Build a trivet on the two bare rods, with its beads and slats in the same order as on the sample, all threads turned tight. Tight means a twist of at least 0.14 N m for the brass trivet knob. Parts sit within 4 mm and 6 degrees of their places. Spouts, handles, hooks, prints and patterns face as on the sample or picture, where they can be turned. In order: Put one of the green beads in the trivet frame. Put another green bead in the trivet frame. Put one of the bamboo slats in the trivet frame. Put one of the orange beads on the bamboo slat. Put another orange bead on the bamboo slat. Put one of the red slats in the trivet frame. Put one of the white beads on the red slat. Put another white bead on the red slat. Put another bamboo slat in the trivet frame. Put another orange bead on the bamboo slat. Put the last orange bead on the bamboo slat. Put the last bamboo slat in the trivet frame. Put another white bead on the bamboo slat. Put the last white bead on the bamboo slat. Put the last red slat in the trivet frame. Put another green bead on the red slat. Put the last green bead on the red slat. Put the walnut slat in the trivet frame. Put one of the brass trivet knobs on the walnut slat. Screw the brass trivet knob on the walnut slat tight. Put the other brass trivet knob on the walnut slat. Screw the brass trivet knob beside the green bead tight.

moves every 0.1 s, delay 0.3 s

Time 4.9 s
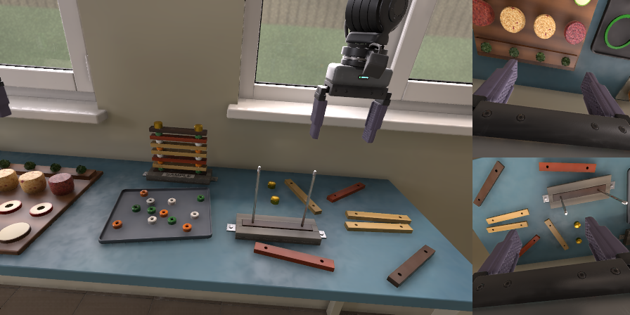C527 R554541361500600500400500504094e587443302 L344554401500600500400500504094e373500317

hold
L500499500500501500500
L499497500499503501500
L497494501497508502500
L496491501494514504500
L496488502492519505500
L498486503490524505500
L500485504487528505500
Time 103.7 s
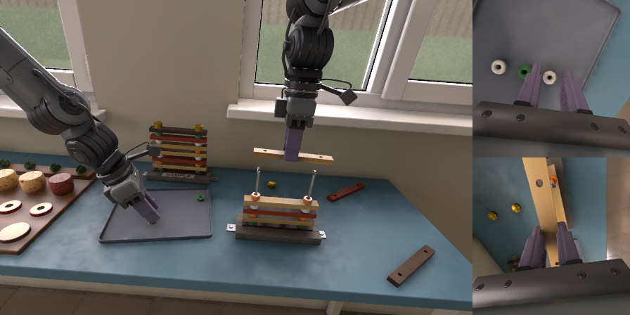C527 R532557367500600497490497401021e597458386 L457600367540590517538500408030e393473334

R500505500
R500505500
hold
hold
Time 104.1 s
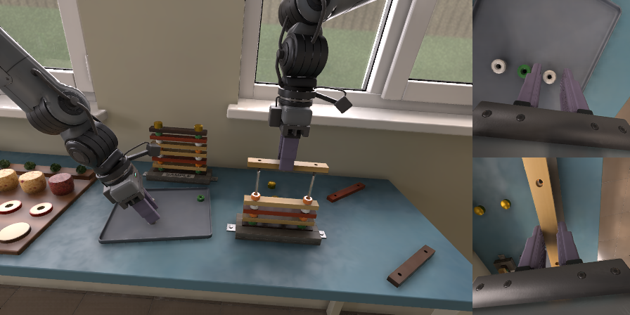C527 R530561364500600496496496400021e594460386 L457600367540590517538500408030e393473334

hold
R500502501500500497500
R500504501500500495500
R499505500
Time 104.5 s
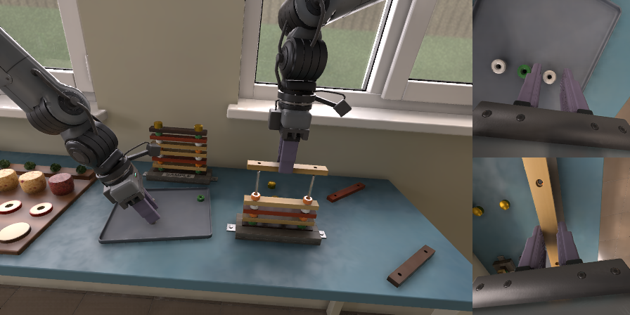C527 R530562364500600496496496400021e593461386 L457600367540590517538500408030e393473334

R500505500
R500507500500499500500
R500510500
R500512500502500501500
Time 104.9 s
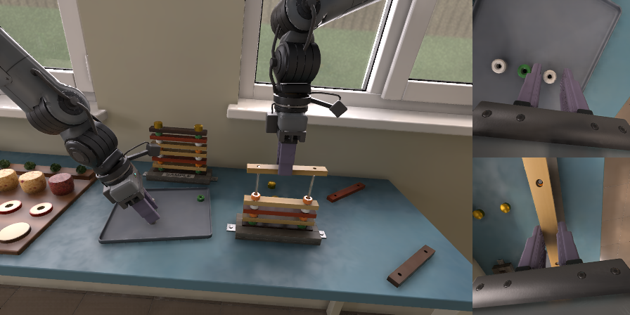C527 R530564364504600496496496400021e590462386 L457600366540590517538500408030e393473334

R500514499503501503500
R500519499503501504500
R500522500502500503500 L500501500
R500519500 L500505500
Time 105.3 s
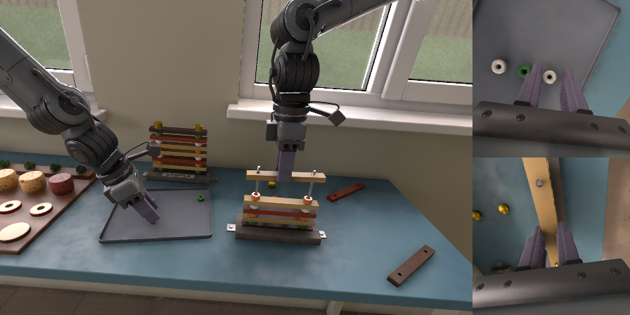C527 R530568364503600498496498400021e590464385 L457600367540590517538500408030e393473334

R501514500 L500509500
R500509501 L500509500
R500505500 L500506500
L499503500
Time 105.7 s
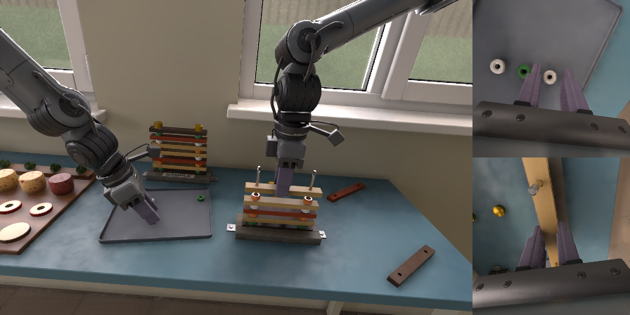C527 R530577364500600500496500400021e591470384 L457601367540590517538500408030e393474334

R500501500
hold
R500500500500500500515 L500500500500500500470
hold
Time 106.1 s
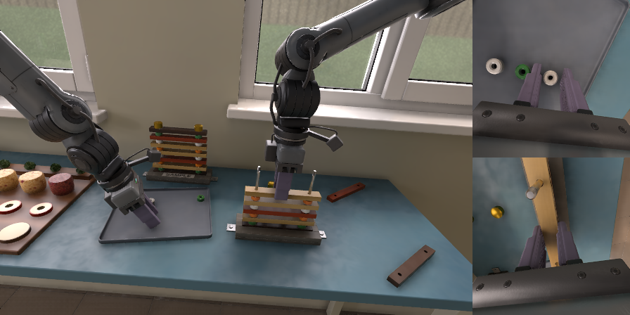C527 R530579364500600500496500400021e591472383 L456603367540590517538500408030e394476335

hold
hold
hold
hold
hold
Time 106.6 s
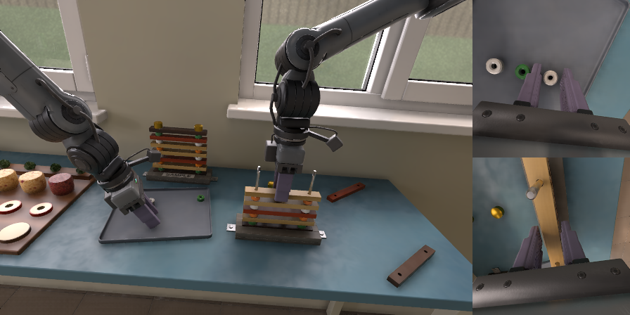C527 R530579364500600500496500400036e591472383 L456603366540590517538500408028e394476335

hold
R500487500 L503488500
R500472500e502481506 L508476500
R500460501e502472508 L518467501
R502454502 L529463501500500499500e495486500
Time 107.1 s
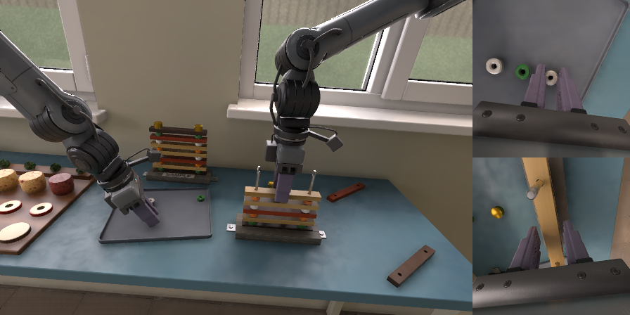C527 R530578364500600500496500400036e591472383 L457603366540590517538500408019e394476335

R511461508500498499500 L536462500e497488504
R522475517500495499500 L538464501500500499500
R532493525500492498500 L539465501
R539508530501490497500 L540464501500500498500
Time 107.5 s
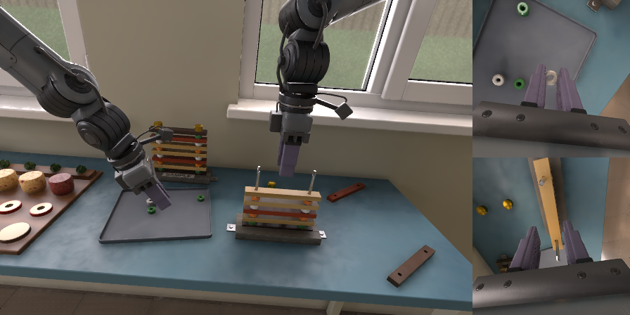C527 R530563364500600500496500400036e593461386 L464590366541590517539500408019e391470333

R539519530501490498500 L538464500
R538525529501489498500 L538466500
R537528529501489497500 L541469500499500499500
R536529529501489497500e518505495 L544471501
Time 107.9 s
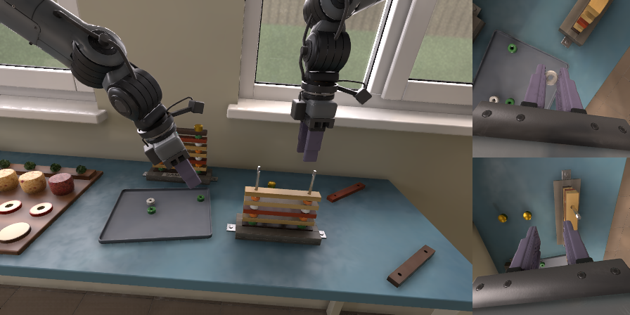C527 R546559375503600501509501400036e605454386 L483572366542589517539500408019e392468336

R536530528501489498500e515505495 L547477501500500499500
R536530528501490498500e517511493 L549483501
R536529528501490498500e518517491 L551490501500500499500
R536529528501489498500e517520490 L552495500
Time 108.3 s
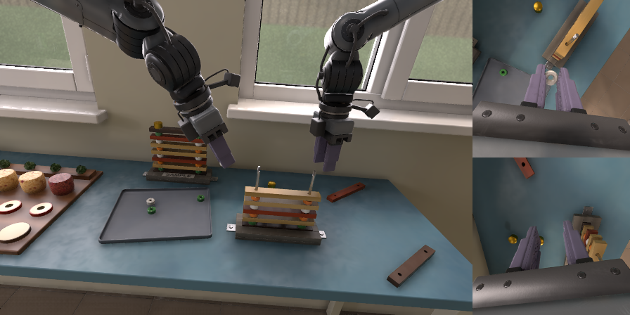C527 R562572388506600503525501403036e616457383 L501558365543589517539499408019e397470346

R536529527501489497500e514520490 L552498500500500499500
R535530527501489498500e511521490 L552500501
R532531525501490498500e507521490 L549503500500500499500
R529530522502491498500 L544505500
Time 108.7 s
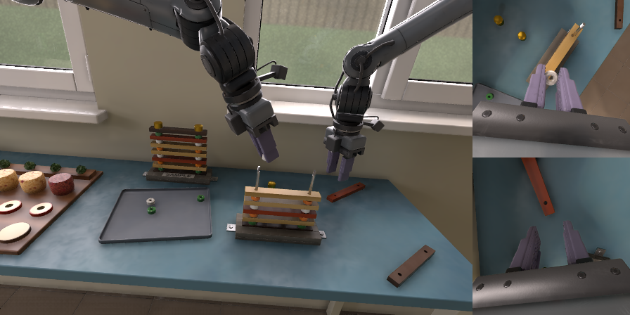C527 R579585399509599504540500409036e623463379 L524554365544588517539498408019e415479364

R519525515501494499500e498517494 L530508500
R509518508501497500500e499517494 L517510500
R502510503501499500500e500511496 L507508500
L502506499
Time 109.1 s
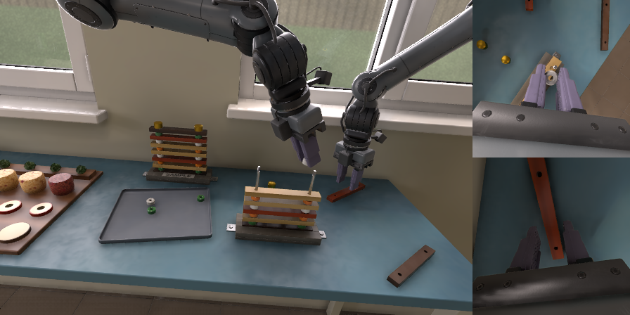C527 R593598409512599507553500415036e625472375 L545556364545587517539498408019e438486375

L500504500
L499503501
L499503500
L499503500
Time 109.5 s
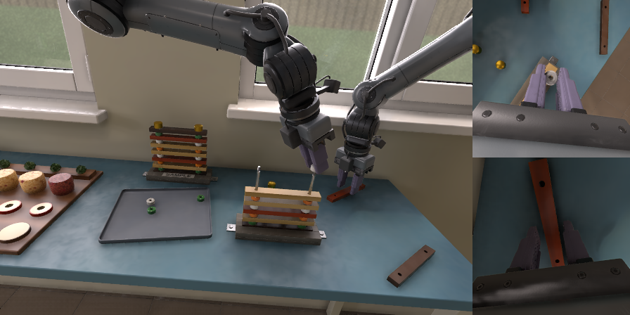C527 R594602410512599508554500416036e625477374 L548559364545587517539498408019e442489375

L499502500
hold
hold
hold
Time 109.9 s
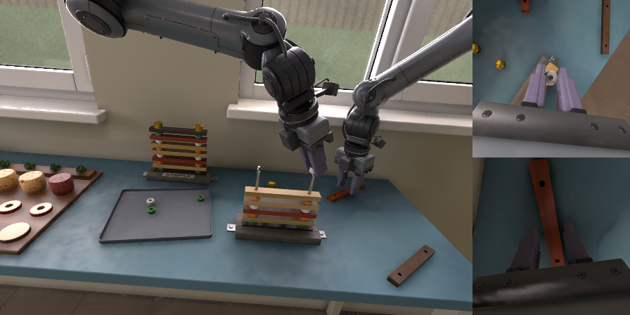C527 R594602410512599508554500416036e625477374 L547561364545587517539498408019e442489375

hold
hold
L499500500
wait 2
L499505500
L499510500
L499517500500500502500
L500521500500500504500
L500523500500500504500
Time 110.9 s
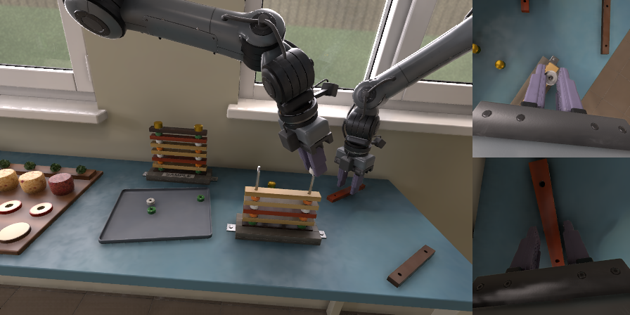C527 R594602410512599508554500416036e625477374 L547561364546587517539498408019e441490374

L500521500500500503500
L500515500500500502500
L500508500500500501511
L500503500
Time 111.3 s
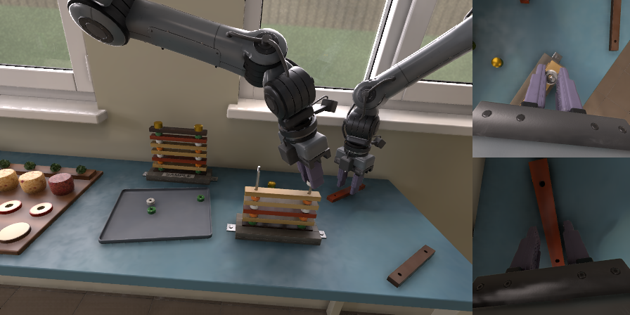C527 R594602410512599508554500416036e625477374 L547570364542589517539500408019e444493373

hold
hold
L500500500
hold
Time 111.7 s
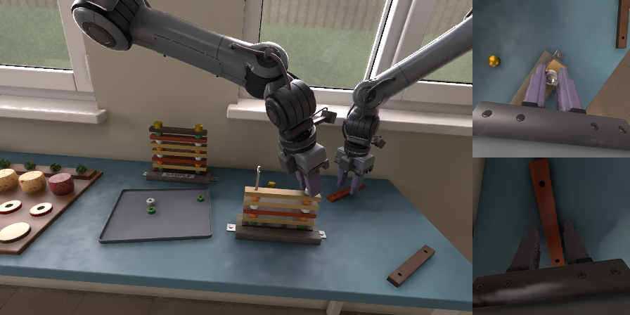C527 R594602410512599508554500416036e625477374 L547574364540590517539500408019e445494373

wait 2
L500488500
L500475500
R500500501 L500465501e502486511
L497463501
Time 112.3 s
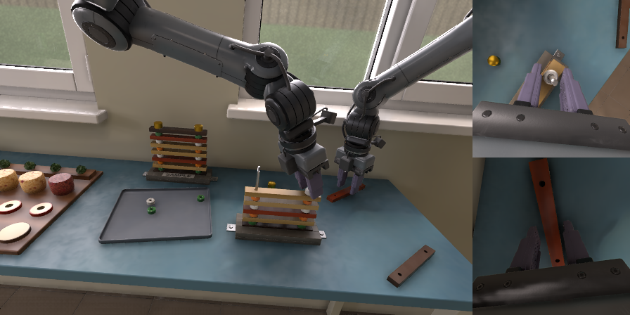C527 R594602410512599508554500416036e625477374 L547574364540590517539500408030e445494373

L483469503
L468480505
L456489507
L451495509
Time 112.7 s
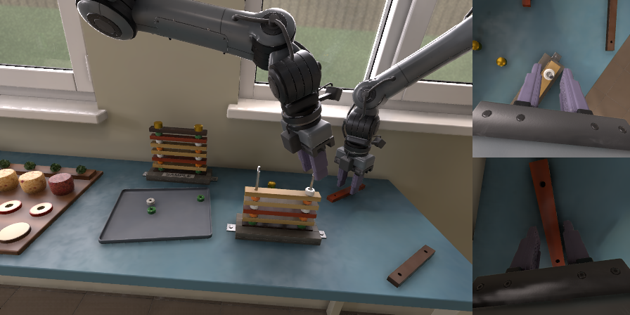C527 R594602410512599508554500416036e625477374 L547561364541590517539500408030e446489376

L449500509
L449504509
L450508509
L451513508
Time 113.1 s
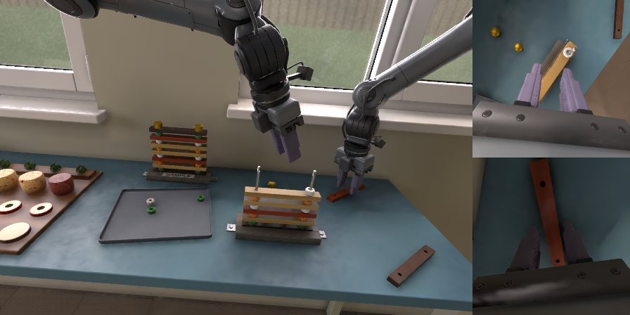C527 R594602410511599508554500416036e625477374 L532555367540590517539500408030e427481372

L452518508
L454522508
L456526508
L457528508
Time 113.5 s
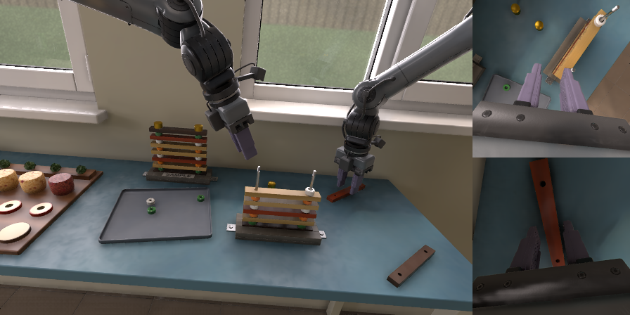C527 R594602410511599508554500416036e625477374 L507558373540590517539500408030e406474357

L457529508
L458529507e492494487
L458529507
L458529508
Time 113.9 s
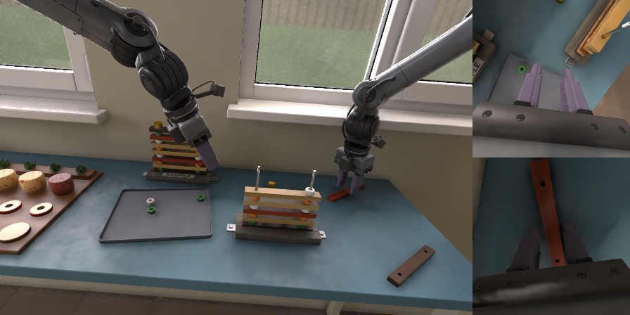C527 R594602410512599508554500416036e625477374 L488569377540590517539500408030e396470344

L458529507
L459529507
L462530507
L467530505
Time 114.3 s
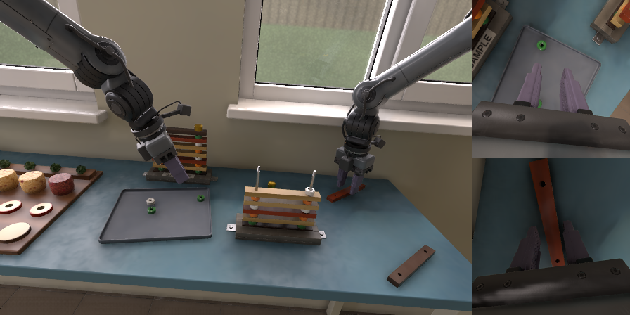C527 R594602410512599508554500416036e625477374 L469582381540590517539500408030e393469339

L479524504
L489517502
L496509501
hold
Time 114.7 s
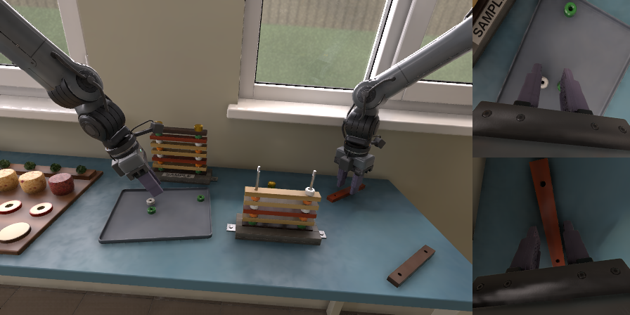C527 R594602410512599508554500416036e625477374 L454593384540590517539500408030e394472338

L500500500
hold
L500501500
L500504500
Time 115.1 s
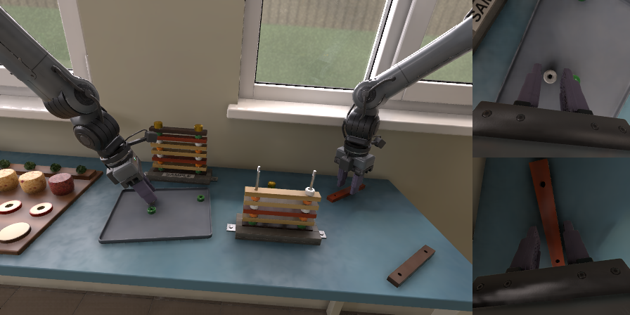C527 R594602410512599508554500416036e625477374 L450600385540590517539500408030e395474339

L501508500
L501509500
L500507500
hold
hold
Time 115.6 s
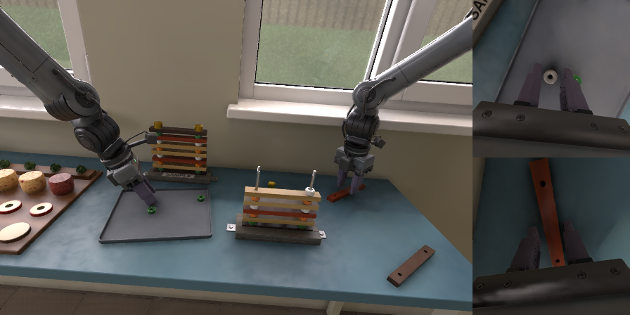C527 R594602410512599508554500416036e625477374 L450601385540590517539500408030e396476340

L500500500500500500470
hold
hold
hold
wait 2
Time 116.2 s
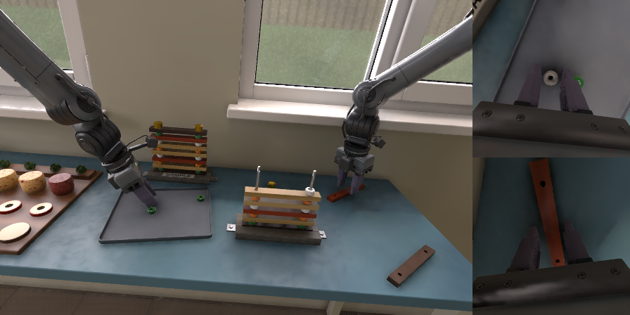C527 R594602410512599508554500416036e625477374 L450603385540590517539500408030e397477340

hold
hold
L503489499
L509478498
L520472495
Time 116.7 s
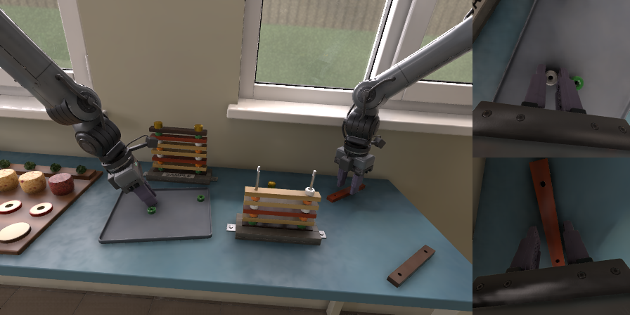C527 R594602410512599508554500416036e625477374 L450603385540590517539500408019e397477340

L533470492500500499500
L540471490500500498500
L542473490e499494503
L542474490500501499500
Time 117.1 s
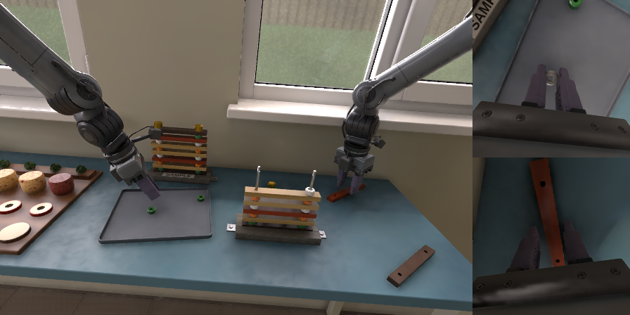C527 R594602410511599508554500416036e625477374 L454595384540590517539500408019e394473338

L543474490500501498500
L543474489
L542474489499500499500
L542474490499500499500
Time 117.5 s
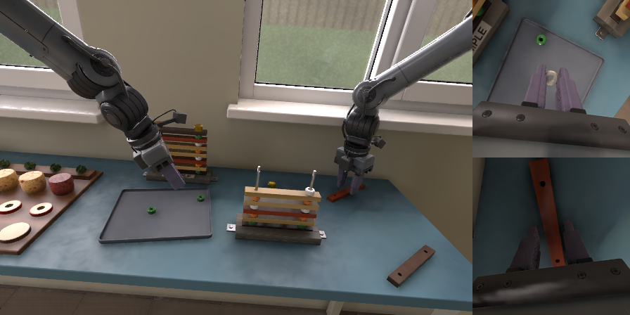C527 R594602410512599508554500416036e625477374 L472583378542589517539500408019e393470339

L543474490500500499500
L543474489500500499500
L542475489500500498500e516508523
L540478490e519508526
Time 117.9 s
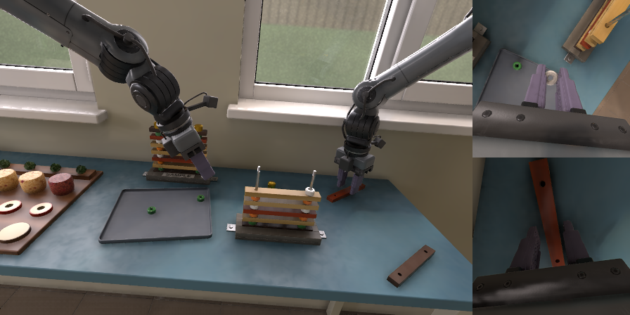C527 R594602410512599508554500416036e625477374 L490571373544588517538498408019e396472343

L537482491500500499500
L528490493
L518498496
L508503498
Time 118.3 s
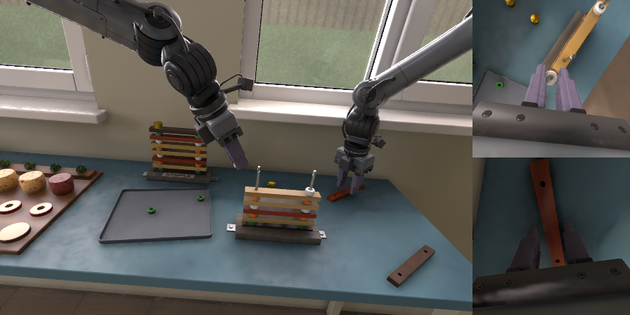C527 R594602410512599508554500416036e625477374 L509561368545588517539498408019e403476353

L502505499
L500505500
L500504500
L499503500
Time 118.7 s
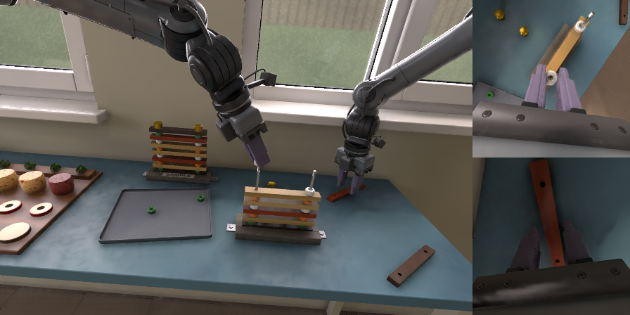C527 R594602410512599508554500416036e625477374 L517559365546587517538498408019e410480358

L499502500
L499501500
hold
hold
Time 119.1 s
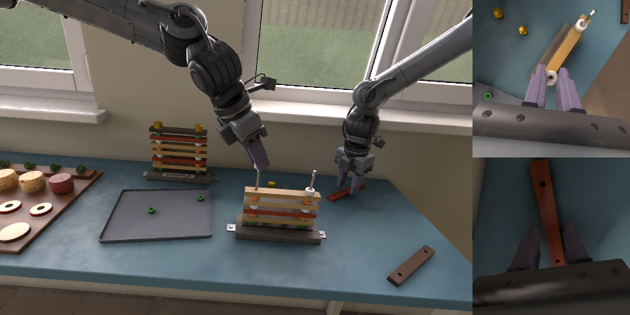C527 R594602410512599508554500416036e625477374 L517560365546587517538498408019e410481358

L499505500
L499510500
L500517500500500502500
R499501500 L500521500500500504500
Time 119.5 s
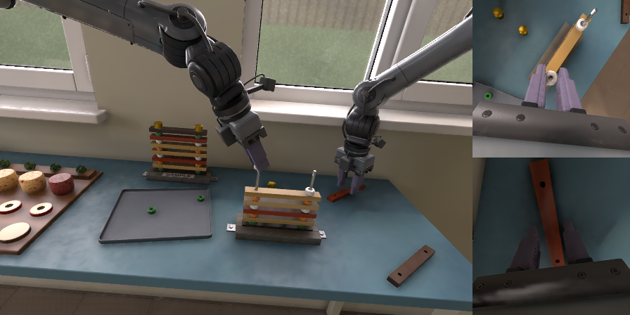C527 R594602410512599508554500416036e625477374 L517561365546587517538497408019e410481357

R499505499 L501522500500500504500
R499509499 L500520500500500504500
R499509499 L500515499
R500506500 L500509500
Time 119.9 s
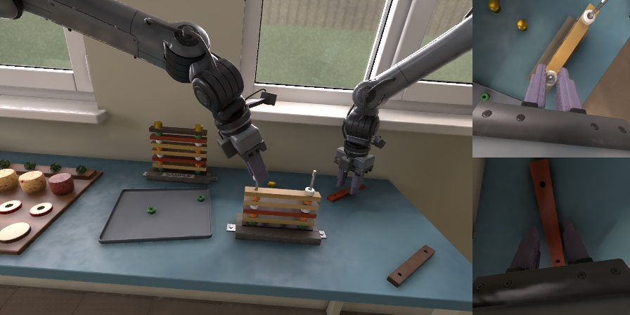C527 R594602410512599508554500416036e624477374 L518569365543589517538499408019e412484357

R500503500
L500501500
hold
R500500500500500500464 L500500500500500500511
